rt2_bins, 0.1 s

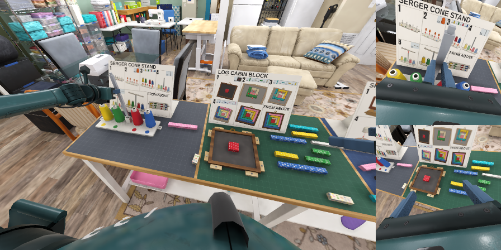R 396 -320 325, 69 32 -65, 43 -90 0, 110. L 612 474 225, 90 -1 -44, -1 -100 1, 15. Base. Head 12 44. Camera 110 17 566, 70 15 -70, 21 -98 0

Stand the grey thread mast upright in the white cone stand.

0 128 128 128 128 128 128 0 128 128 126 128 128 128 255 128 128 128 128 128
